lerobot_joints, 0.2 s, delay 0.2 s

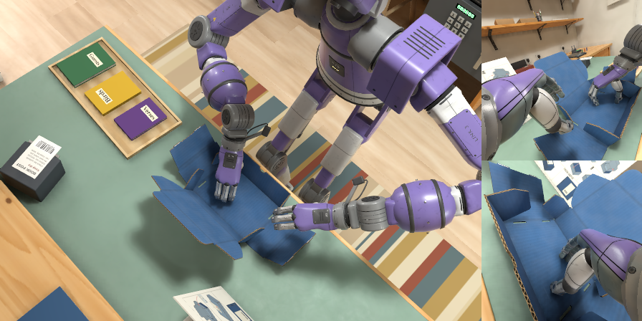R joints 48 34 -62 116 15 -63 35, 394 -19 752, 1 0 -100, 83 56 1, 53, tips 15 13 124, 21 80 125, 4 80 125, -13 81 122. L joints 24 77 -29 123 98 -15 -18, 395 176 879, 7 -49 -87, -80 49 -34, 52, tips 15 -13 124, 21 -80 125, 4 -80 125, -13 -80 122. Torso joints 430. Base. Camera 961 435 2167, -40 -30 -87, -70 71 7
{"right_j1.pos": 47.9, "right_j2.pos": 34.1, "right_j3.pos": -62.0, "right_j4.pos": 116.3, "right_j5.pos": 14.8, "right_j6.pos": -63.2, "right_j7.pos": 34.9, "right_grip.pos": 55, "right_thumb_x.pos": 14.7, "right_thumb_y.pos": 12.6, "right_thumb_z.pos": 124.1, "right_index_x.pos": 21.0, "right_index_y.pos": 80.3, "right_index_z.pos": 125.3, "right_middle_x.pos": 3.9, "right_middle_y.pos": 80.2, "right_middle_z.pos": 125.1, "right_ring_x.pos": -12.9, "right_ring_y.pos": 81.4, "right_ring_z.pos": 121.5, "left_j1.pos": 23.8, "left_j2.pos": 76.7, "left_j3.pos": -29.2, "left_j4.pos": 123.4, "left_j5.pos": 98.1, "left_j6.pos": -15.3, "left_j7.pos": -17.5, "left_grip.pos": 54, "left_thumb_x.pos": 14.9, "left_thumb_y.pos": -13.4, "left_thumb_z.pos": 124.1, "left_index_x.pos": 21.1, "left_index_y.pos": -80.2, "left_index_z.pos": 125.2, "left_middle_x.pos": 4.2, "left_middle_y.pos": -80.3, "left_middle_z.pos": 125.1, "left_ring_x.pos": -12.7, "left_ring_y.pos": -80.3, "left_ring_z.pos": 121.9, "t1.pos": 429.8, "forward.pos": 0.0, "left.pos": 0.0, "turn_left.pos": 0.0}

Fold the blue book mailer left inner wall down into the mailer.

{"right_j1.pos": 47.1, "right_j2.pos": 34.2, "right_j3.pos": -62.4, "right_j4.pos": 114.8, "right_j5.pos": 13.7, "right_j6.pos": -61.6, "right_j7.pos": 34.9, "right_grip.pos": 54, "right_thumb_x.pos": 15.7, "right_thumb_y.pos": 13.7, "right_thumb_z.pos": 125.0, "right_index_x.pos": 21.1, "right_index_y.pos": 79.9, "right_index_z.pos": 125.5, "right_middle_x.pos": 4.3, "right_middle_y.pos": 80.5, "right_middle_z.pos": 125.3, "right_ring_x.pos": -12.9, "right_ring_y.pos": 81.3, "right_ring_z.pos": 121.5, "left_j1.pos": 13.5, "left_j2.pos": 67.7, "left_j3.pos": -11.5, "left_j4.pos": 114.6, "left_j5.pos": 121.2, "left_j6.pos": -34.1, "left_j7.pos": -58.7, "left_grip.pos": 54, "left_thumb_x.pos": 15.4, "left_thumb_y.pos": -12.8, "left_thumb_z.pos": 123.9, "left_index_x.pos": 21.1, "left_index_y.pos": -80.4, "left_index_z.pos": 125.2, "left_middle_x.pos": 4.2, "left_middle_y.pos": -79.9, "left_middle_z.pos": 124.9, "left_ring_x.pos": -12.7, "left_ring_y.pos": -80.4, "left_ring_z.pos": 121.9, "t1.pos": 428.6, "forward.pos": 0.0, "left.pos": 0.0, "turn_left.pos": 0.0}
